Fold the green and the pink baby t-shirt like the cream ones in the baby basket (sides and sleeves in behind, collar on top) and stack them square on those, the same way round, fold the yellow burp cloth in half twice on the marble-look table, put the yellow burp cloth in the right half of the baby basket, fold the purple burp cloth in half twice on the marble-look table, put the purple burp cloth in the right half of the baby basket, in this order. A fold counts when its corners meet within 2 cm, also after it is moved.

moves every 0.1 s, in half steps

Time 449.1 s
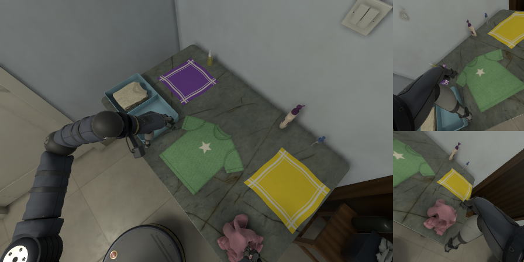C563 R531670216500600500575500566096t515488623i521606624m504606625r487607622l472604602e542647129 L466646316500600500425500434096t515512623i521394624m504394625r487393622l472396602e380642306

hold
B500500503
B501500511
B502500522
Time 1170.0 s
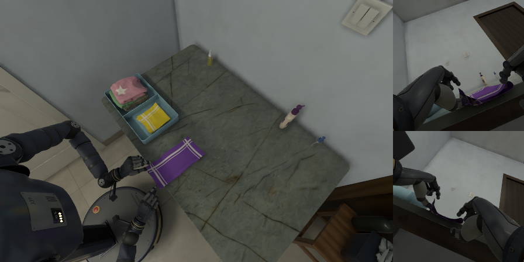C563 R448719278541532585526406523020t515523624i515572626m507544574r490540566l479539560e427698157 L440709306589534529472593475020t515477625i515429626m507456574r490460566l479461560e341692345

L497494503
L499492504
L499492504
L500492503
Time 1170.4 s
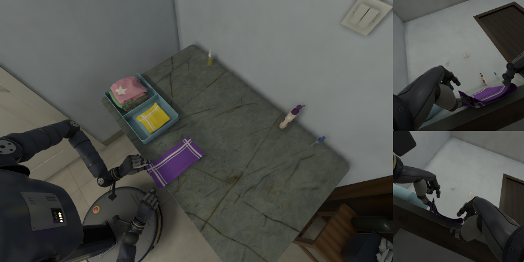C563 R448719278541532585526406523020t515523624i515572626m507544574r490540566l479539560e427698157 L440707306589534529472593475020t515477625i515429626m507456574r490460566l479461560e340691346

L500492503
L500494503
L500496503
hold
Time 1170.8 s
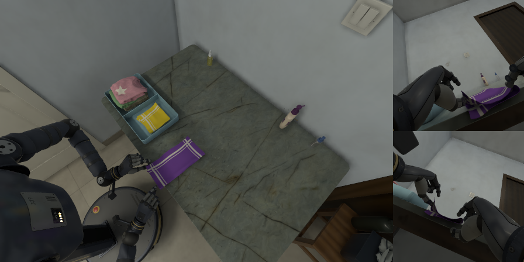C563 R448719278541532585525406523020t515523624i515572626m507544574r490540566l479539560e427698157 L440706307589534529472593475020t515477625i515429626m507456574r490460566l479461560e340690346

hold
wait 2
R500500500499500502500t500492500i500508500 L500502500
R500498500497500503500t500490500i500509500 L500504500
R500496500496500505500 L501506498
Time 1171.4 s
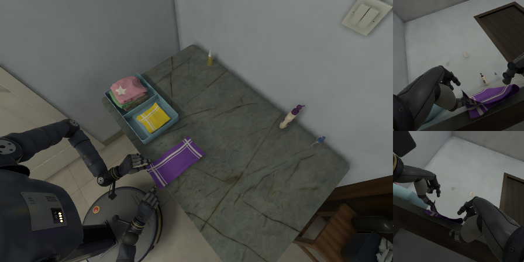C563 R448718278541534585527407524032t515515624i515579626m507544574r490540566l479539560e427698156 L440707307589534529472593475020t515477625i515429626m507456574r490460566l479461560e340690346

R502496501495502506500t500496500 L503506500
R504494501494502508500 L503508500
R506494502492502509500i500500499e482500493 L503508500
R506498505 L503506500
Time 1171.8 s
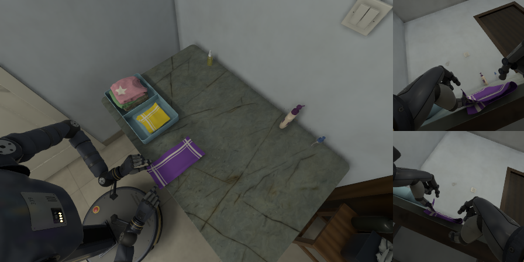C563 R449718278540540583533410528035t515513624i515581625m507544574r490540566l479539560e424698155 L441708307589534529472593475020t515477625i515429626m507456574r490460566l479461560e340691345

R506500508497500503500 L503504500
R508500509 L506504500e509498502
R511498509 L506502500
R512500510 L506502500
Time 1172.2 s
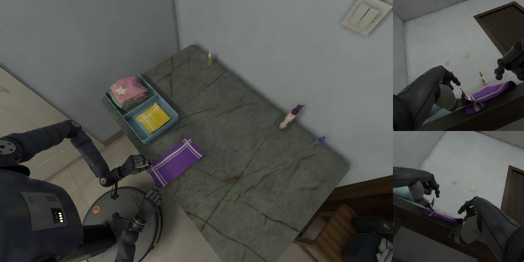C563 R451718280539541582533410529035t515513624i515581625m507544574r490540566l479539560e424698156 L442709307589534529472593475020t515477625i515429626m507456574r490460566l479461560e342691345

R512500510 L506504500
R511500512
R511500512 L503500500
R511500512 L506500500
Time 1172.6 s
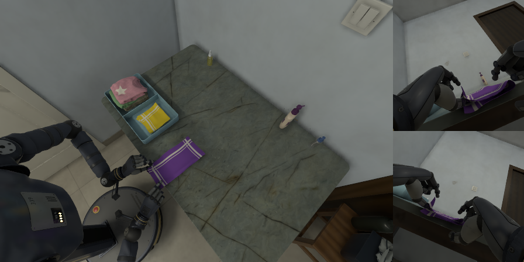C563 R453718283539541582533410529035t515513624i515581625m507544574r490540566l479539560e425700158 L443709307589534529472593475020t515477625i515429626m507456574r490460566l479461560e343691345

R512500510 L506500500
R509502511
R509502511 L503500500
R507502511 L503500500
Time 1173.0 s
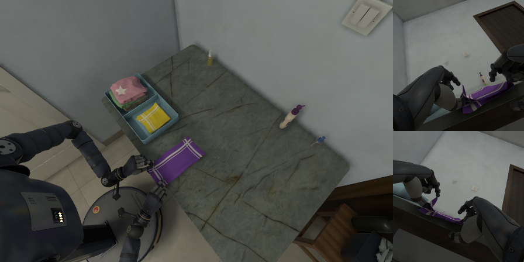C563 R456718285539541582533410529035t515513624i515581625m507544574r490540566l479539560e427701161 L443709307589534529472593475020t515477625i515429626m507456574r490460566l479461560e343692345

R504504508
R500506506 L500502500
R499506504 L500504500
R499506504 L500506500
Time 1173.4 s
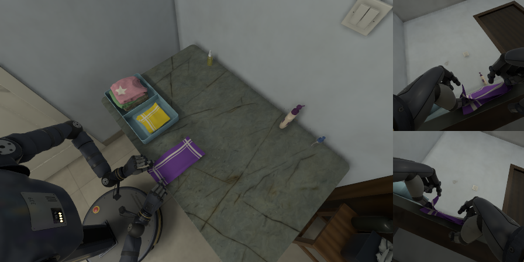C563 R456719286539541582533410529035t515513624i515581625m507544574r490540566l479539560e427702162 L444710307589534529472593475020t515477625i515429626m507456574r490460566l479461560e343692345

R497506503
L500502500
Lt500501500
hold
Lt500502500
hold
R500498500499500502500
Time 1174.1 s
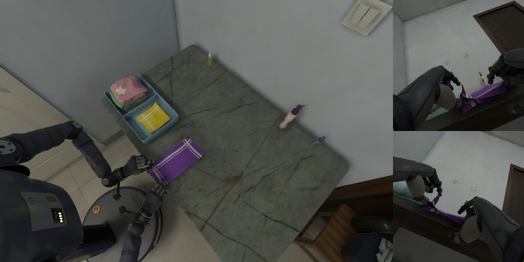C563 R455720287539541582533410529035t515513624i515581625m507544574r490540566l479539560e427702163 L444710307589534529472593475018t515476624i515429626m507456574r490460566l479461560e343692345

R500496500496500505500 Lt500503500
R501496498494502508500 L500502500
R500494497492502509500e468502494
R498494499490500512500 L500502500
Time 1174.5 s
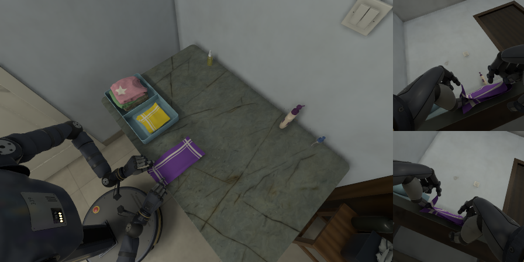C563 R455719286537548580539414534035t515513624i515581625m507544574r490540566l479539560e423702162 L444711307589534529472593475018t515476624i515429626m507456574r490460566l479461560e343692344

R498494499488500514500 Lt500504501
R498492499488500514500 Lt499504501
R498494499487500512500 L500502500t499505501
R498494499487500512500
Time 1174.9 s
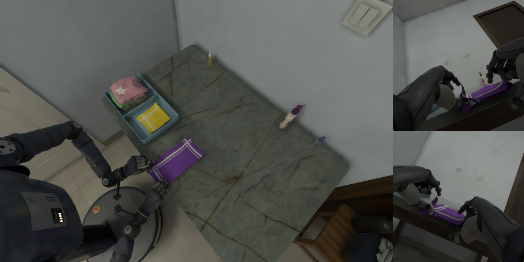C563 R455718286531559574548423541035t515513624i515581625m507544574r490540566l479539560e411703162 L444711307589534529472593475018t515476624i515429626m507456574r490460566l479461560e343692344

R498492499488500514500
R499494502488500514500 Lt499506500
R499498502488500514500
R499500502488500514500
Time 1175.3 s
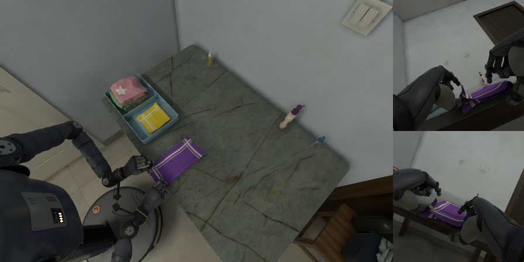C563 R454717286524568569555432548035t515513624i515581625m507544574r490540566l479539560e417702161 L444711306589534529472593475018t515476624i515429626m507456574r490460566l479461560e343692344

R499502502488500511500
R500504500491500508500 Lt500507501
R498508499495500506500 Lt499507501
R498508499
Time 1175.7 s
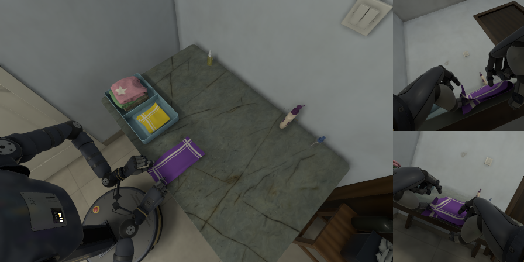C563 R454719286520573565559438551035t515513624i515581625m507544574r490540566l479539560e424702161 L444710307589534529472593475019t515476624i515429626m507456574r490460566l479461560e343692344

R500506500499500502500
hold
Lt500507501
hold
R502500501 Lt500508501
Lt499508501
R501502498
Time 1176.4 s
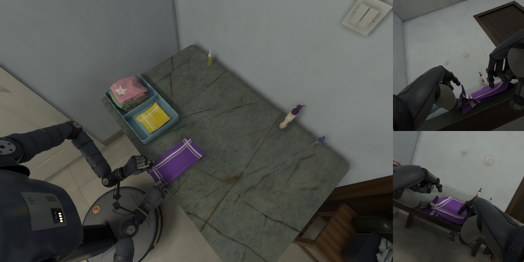C563 R454719286520573565559438552035t515513624i515581625m507544574r490540566l479539560e425702161 L444710307589534529472593475019t515477624i515429626m507456574r490460566l479461560e343692344

R503504497
R505504494
R505502494 Lt499508501
R505500494
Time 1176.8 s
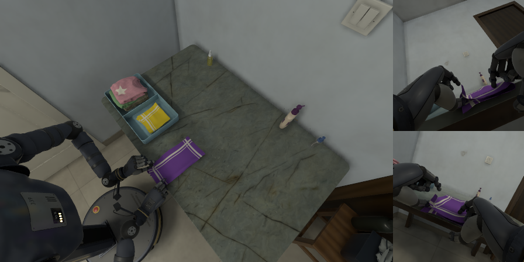C563 R455720285520573565559438552035t515513624i515581625m507544574r490540566l479539560e425701160 L444710307590534529473593475019t515477625i515429626m507456574r490460566l479461560e343692345

R508500494
R508500494
R506500492
R505500494 Lt500509500
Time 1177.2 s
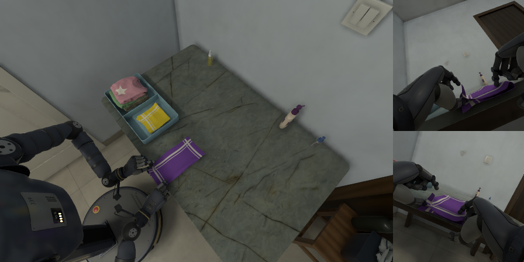C563 R456720283520573565559438552035t515513624i515581625m507544574r490540566l479539560e425700159 L444710307590534529473593475019t515477625i515429626m507456574r490460566l479461560e343692345

R505500494
hold
Lt499509501
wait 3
R498496506
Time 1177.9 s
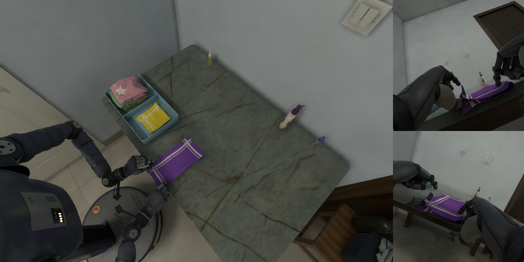C563 R457720282520574565559438552035t515513624i515581625m507544574r490540566l479539560e426699158 L444710307590534529473593475019t515477624i515429626m507456574r490460566l479461560e343692345

R492494509
R486496517
R482498521
R485502518
